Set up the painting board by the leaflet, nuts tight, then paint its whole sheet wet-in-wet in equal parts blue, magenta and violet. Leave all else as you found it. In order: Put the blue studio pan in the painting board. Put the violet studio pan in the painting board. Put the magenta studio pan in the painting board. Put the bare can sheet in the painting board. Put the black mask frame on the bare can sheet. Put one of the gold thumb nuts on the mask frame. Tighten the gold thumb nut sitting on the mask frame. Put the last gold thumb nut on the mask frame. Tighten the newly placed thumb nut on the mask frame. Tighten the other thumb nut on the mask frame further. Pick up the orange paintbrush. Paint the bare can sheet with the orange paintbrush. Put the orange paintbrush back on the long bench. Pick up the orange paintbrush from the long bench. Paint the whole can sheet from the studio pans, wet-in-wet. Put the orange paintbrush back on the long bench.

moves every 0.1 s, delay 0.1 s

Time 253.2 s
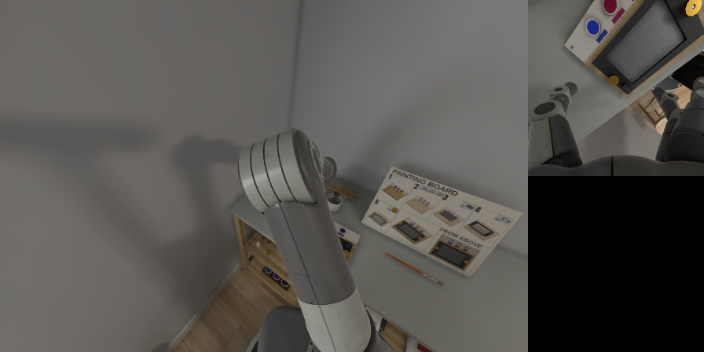C543 R550672366501600499506499400129t500422676i530624657m500574678r470625657e506545300

R525500490500505500500t500506500m500489500
R528500489500506500500t500506499m500488500
R530500488499506500500t500507499m500488500
R531500488499506500500t500508500m500488500
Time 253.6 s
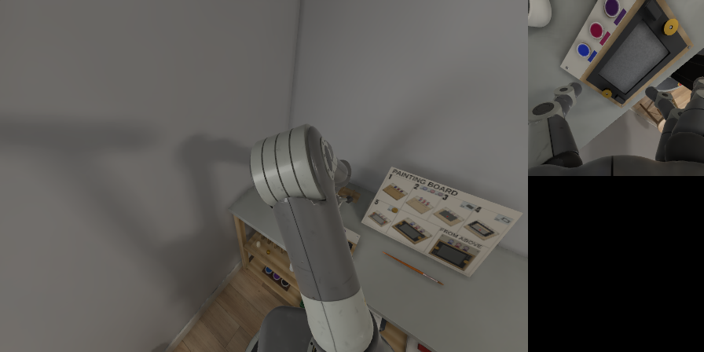C543 R560672362501600499499499400110t500428676i530624657m500561678r470625657e509544301

R531500488499507500500t500509500m500488500
R531499488500507500500t500509500m500488497
R531499488500506500500t500509500m500488491
R531500488499506500500t500509500m500488486
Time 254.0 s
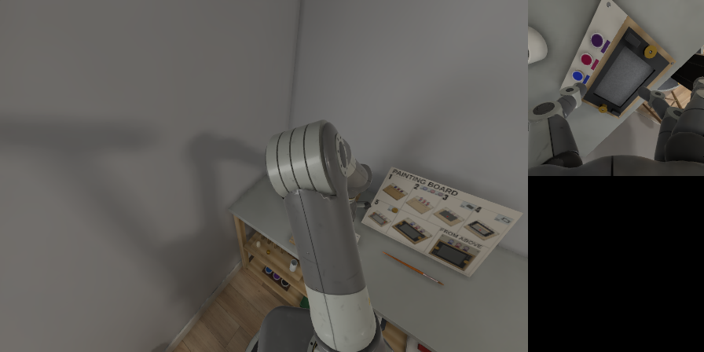C543 R574672356500600498489498401086t500437676i530624657m500546677r470625657e514544304

R531500488499506500500t500510500m500488485
R531500488499506500500t500510500m500489490
R531500488500506500500t500510496m500490495
R531500488500507500500t500512490
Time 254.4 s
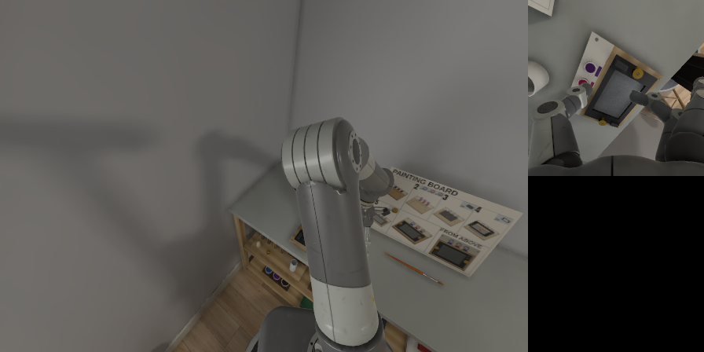C543 R587672351499600497480497402060t500448676i530624657m500531661r470625657e521544308

R531499488499507500500t500512485m500495500
R531499488499506500500t500512485m500495500
R531500488500506500500t500510490m500495500
R531500488500506500500t500508495
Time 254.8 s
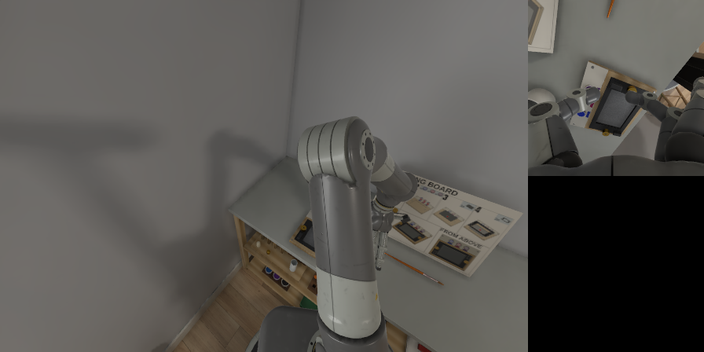C543 R602672344498600496469496405035t500465659i530624657m500523660r470625657e530546313

R531500488499506500500t500506499
R531500488499506500500t500505500
R531500488500507500500t500507501
R530499488500507499500t500504500i500499501m500497499r500499501
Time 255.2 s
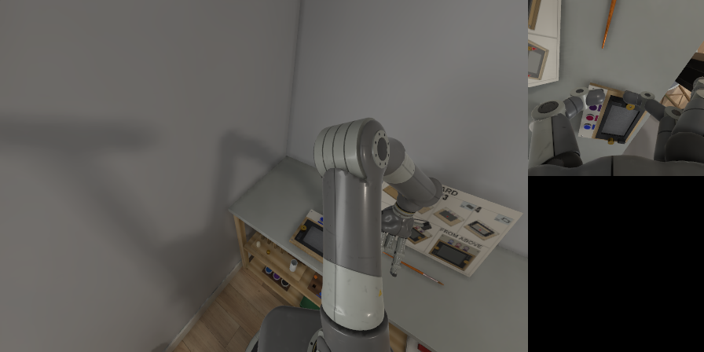C543 R615672340497600496461495408027t500471657i530624657m500521660r470625657e537549316

R530499488500506500500i500501500m500500501r500500499
R530501488499506500500t500501499i500499501m500497499r500499501
R531502488499506500500t500504498i500494505m500493497r500494505
R529503488500506500500t500502500i500499500m500501500r500501500
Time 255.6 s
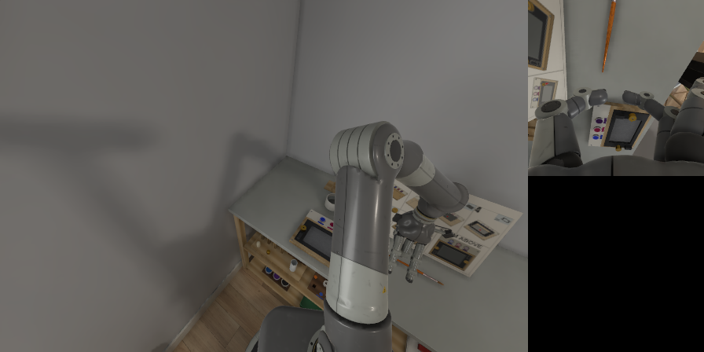C543 R628672334497600495452494412021t500475657i530623658m500519660r470624657e546552320

R529504488500506500500t500501501i500505496
R528506489500505500500i500505496
R527509490500505500500i500505496
R523512491500505500500i500504496
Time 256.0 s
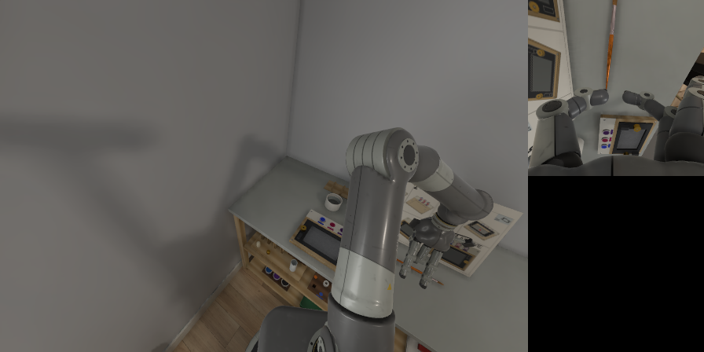C543 R640674329495600495445493417021t500476658i530622660m500521660r470624657e556557323

R520513492500504499500i500503497
R515514494500503499500
R511515495500502500500i500504496
R507515497i500504496
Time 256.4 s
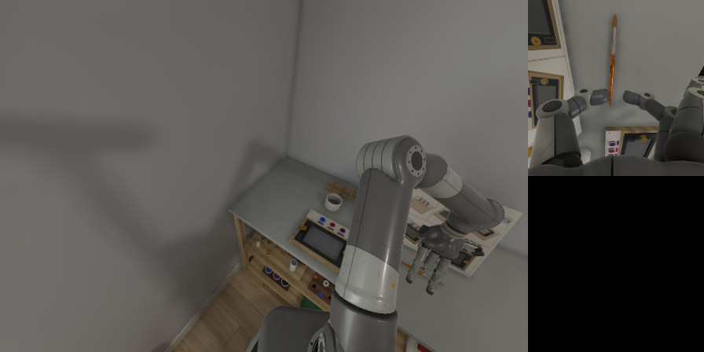C543 R648681326495600495440493420022t500476658i530622660m500521660r470625657e565563326

R504513498500501499500
R502510499i500504496
R500509500i500503497
R500506500
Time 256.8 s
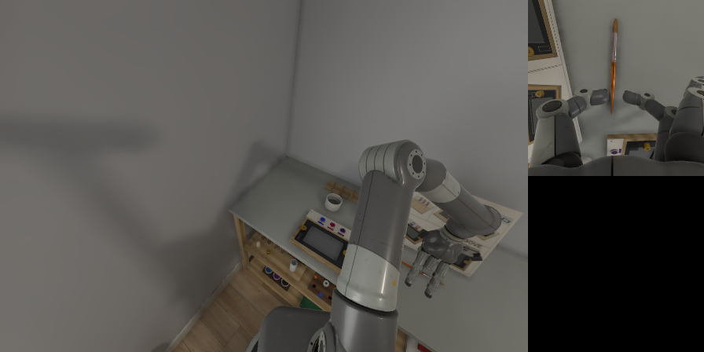C543 R650686325495600495439493421022t500476658i530622659m500521660r470625657e568566327

R500503500
R500501500
hold
hold
Ri500503497
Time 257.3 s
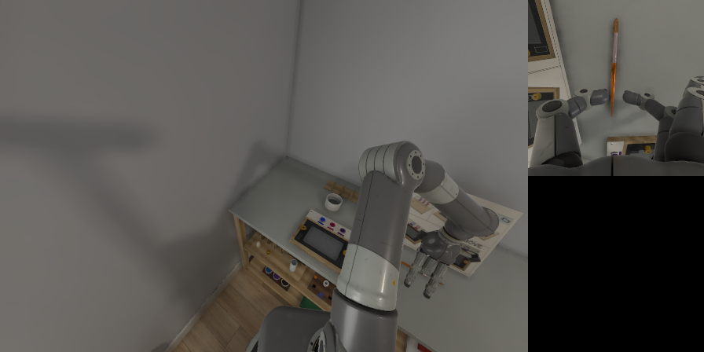C543 R650688325496600495439493421022t500476658i530621660m500521660r470625657e569567328

R500502500
R500511500
R500520500i500503497
R501521500
R500518500
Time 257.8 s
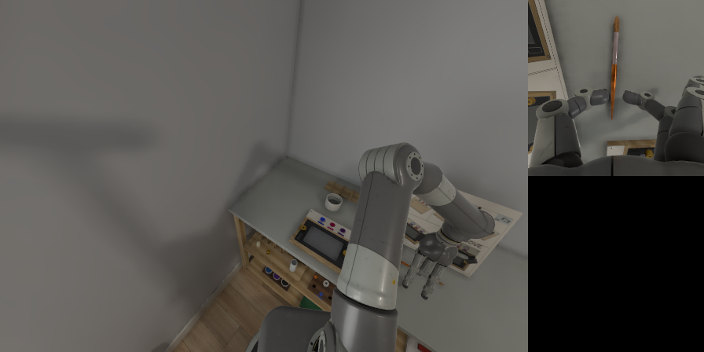C543 R650693325495600495439493421022t500476658i530620661m500521660r470625657e571571330

R500514499i500503497
R500511499
R500508500i500503497
R500506501i500503497
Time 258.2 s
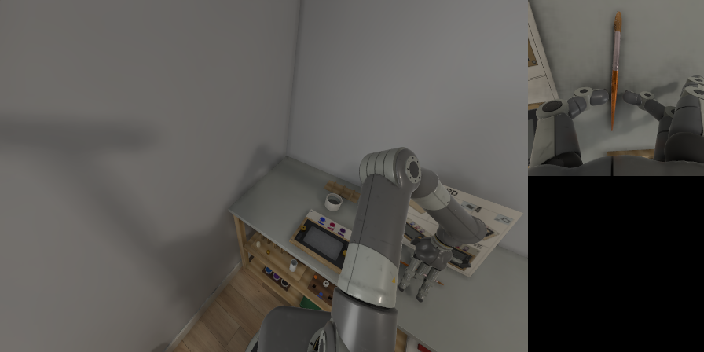C543 R650699325495600495439493421022t500476658i530618663m500521660r470625657e572574331

R500503500i500503497
hold
Ri500505496
R500500500
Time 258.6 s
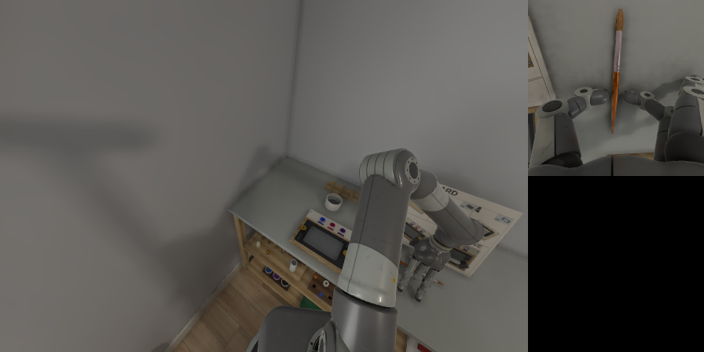C543 R650701325496600495439493421022t500476658i530616665m500521660r470625657e573574331

Rt500504500i500509492m500496500
Rt500505500m500495500
Rt500505500
Rt500504500m500495500
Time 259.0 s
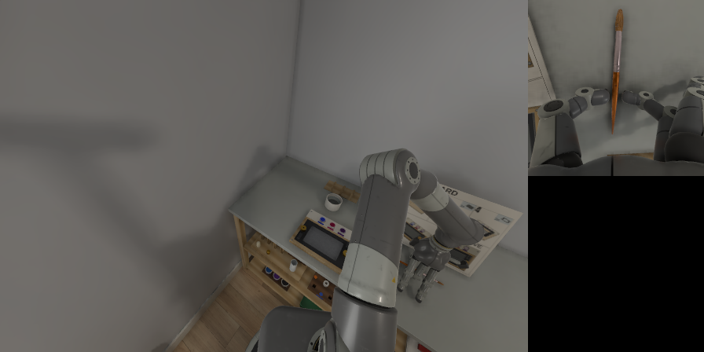C543 R650701325496600495439493421015t500479658i530621660m500517660r470625657e573574331

Rt500503500m500495500
Rt500503500m500495500
Rt500504500m500495500
Rt500504500m500495500
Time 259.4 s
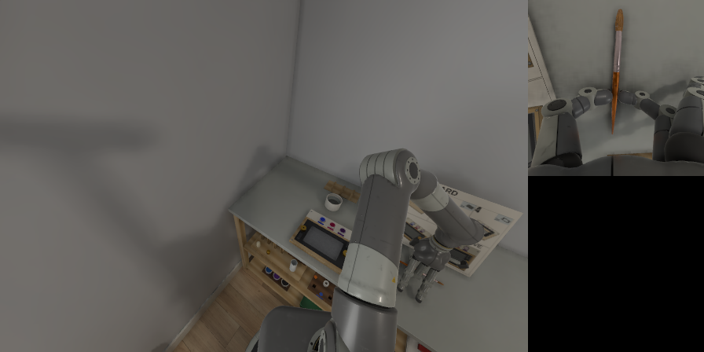C543 R650701325496600495439493421007t500482658i530621660m500513660r470625657e573574331

Rt500501500m500499500
Rt500501498i500503498m500498498r500499501
Rt500502498i500499501m500496497r500495505
Ri500495504r500493506
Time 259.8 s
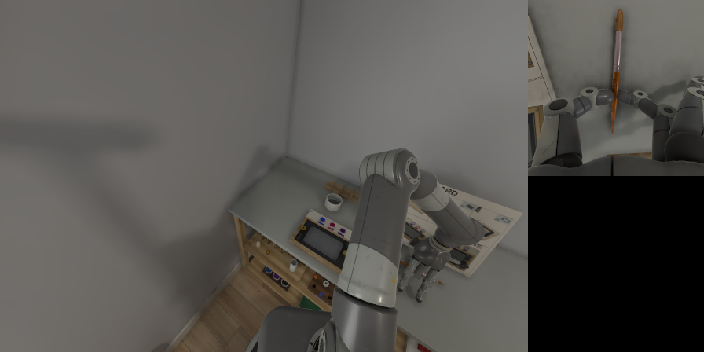C543 R650700325496600495439493421004t500484658i530622660m500511660r470625657e573574331

Rt500502499i500492506m500495498r500492507
Ri500492506r500492506
Ri500492506r500492506
R499500499i500492505
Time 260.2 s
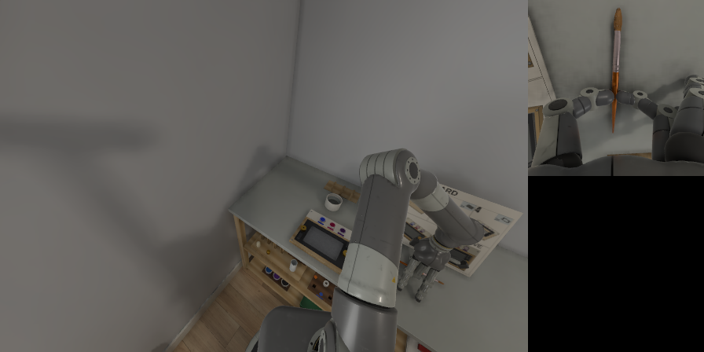C543 R650700325496600495439493421002t500485657i530615665m500510660r470616664e573574331

R495500495i500493504r500494504
R491499491
R487499487i500494503
R486499486i500494503r500497502
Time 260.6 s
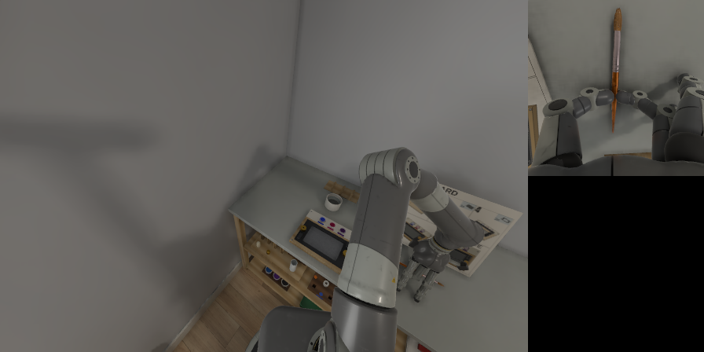C543 R648700323496600495439493421002t500484658i530606670m500510660r470609670e572573331

R489499489
R493500493
R497500496
R499500499
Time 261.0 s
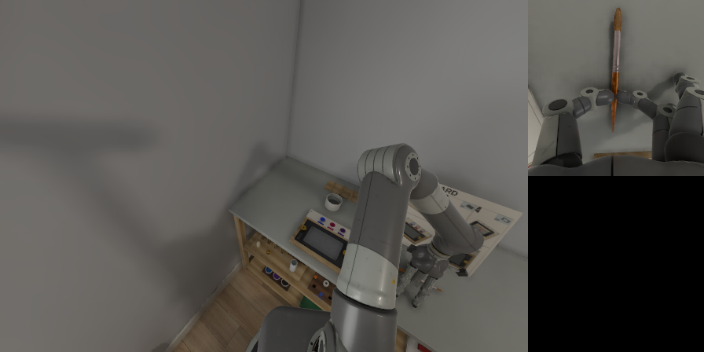C543 R644700318496600495439493421002t500484658i530601673m500510660r470606671e569570330

hold
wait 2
Rm500497498
Rt500501500m500499500
Rt500499500m500501500
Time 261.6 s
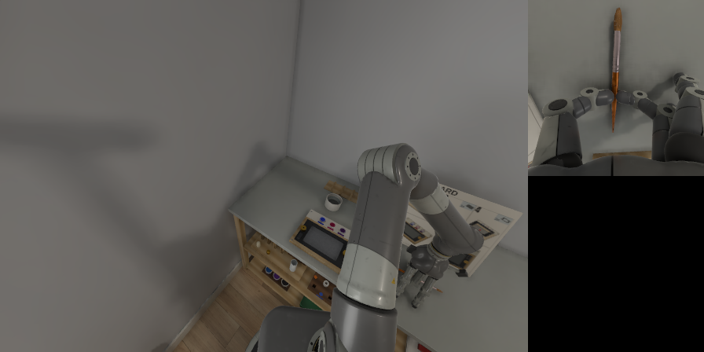C543 R643700318495600494439493421002t500484658i530601673m500510660r470606671e569570330

R500499500t500497500m500502500
R500496500t500496500m500504500
R500490500t500495500m500505500
R499478500500496500500t500493500i500512493m500509500r500509494
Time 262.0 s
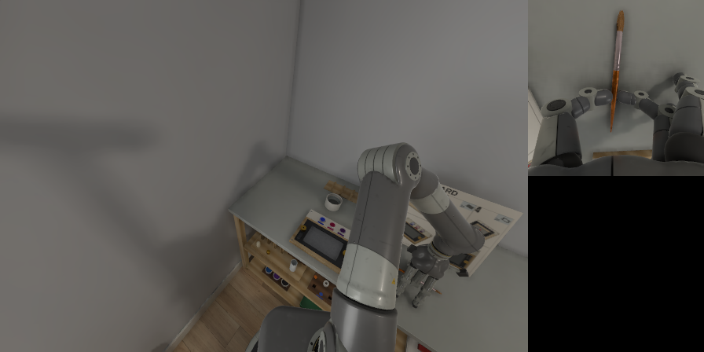C543 R643698318496600495439493421009t500481658i530601673m500514660r470606671e568568329

R499468500500490500500t500495500i500515491m500508500r500512491
R499472501500479500500i500516490r500511492
R498482502500469500500i500513491r500510492
R498491502499464500500i500509493r500508493
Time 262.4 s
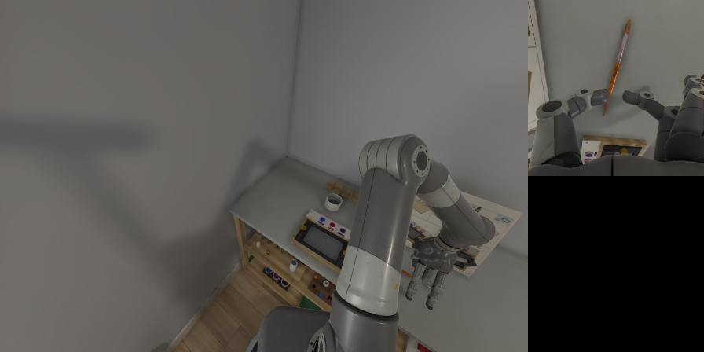C543 R643687318497600494460493409021t500477658i530616664m500521660r470617664e565561325

R498495502499463500500i500506495r500506495
R498498502500462500500r500504497
R498499502500462500500i500502498
R498500502499462500500
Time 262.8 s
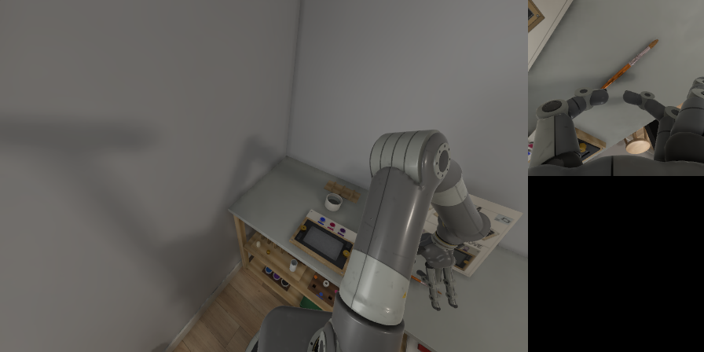C543 R642685319501600493517493402022t500476658i530624658m500521660r470625657e565554317

R497500502499462500500r500501499
R498500502500462500500
R498499502500463500500
R497500501500463500500
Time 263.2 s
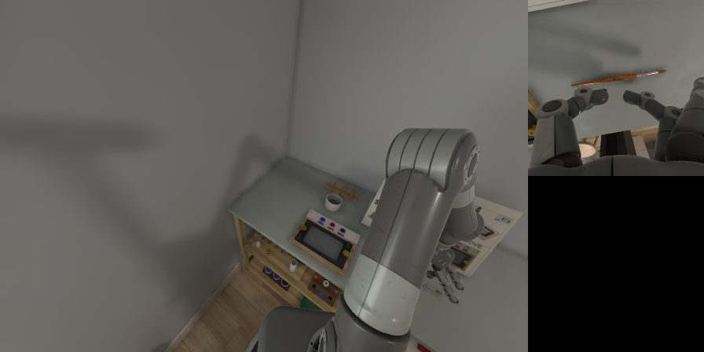C543 R641685320505600494569492428022t500476658i530625657m500521660r470623658e567549311

R497500502500462500500
R498499502500462500500
R498500501500462500500
R498500501500462500500
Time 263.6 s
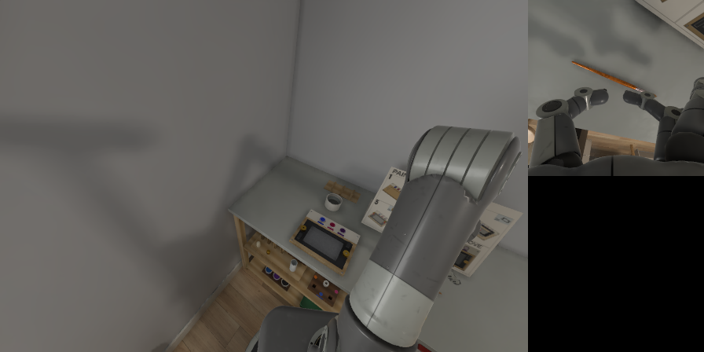C543 R640685321508600498599492487022t500476658i530625657m500521660r470623658e571543301

R499499501500462500500
R498500502500462501500
R498501502500463501500
R499501501500466500500
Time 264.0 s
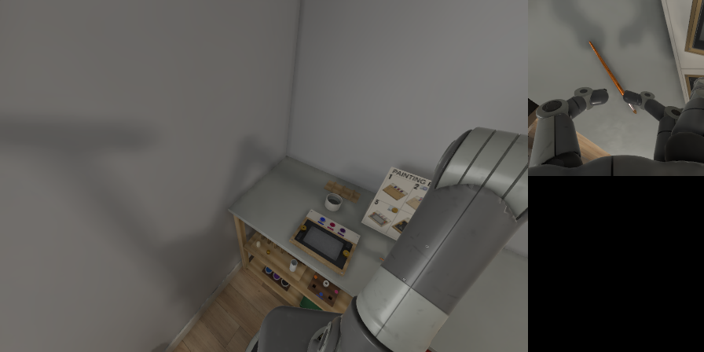C543 R639685322508600502592492538022t500476658i530625657m500521660r470623658e575542295

R499501501500469500500
R499502501500474500500
R499504501500480500500
R499506501500488500500
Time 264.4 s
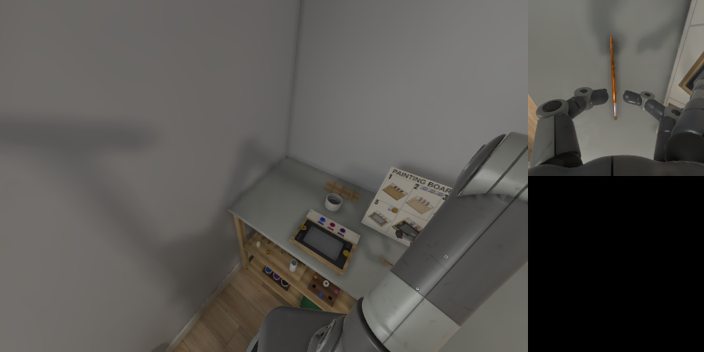C543 R639687323506600505564492576022t500476658i530625657m500521660r470623658e580541289

R499506500500495500500
R500504500
hold
hold
